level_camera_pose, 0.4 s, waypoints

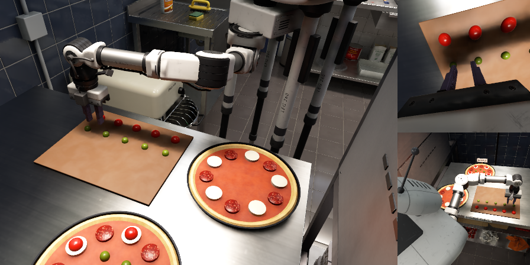R -309 554 739, 0 100 0, 94 0 -35, 32. Base. Camera 614, 3 63 78, 100 -4 0
R423639435500600500594500465032 B500500500

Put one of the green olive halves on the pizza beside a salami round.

R415642436500600499594500465032
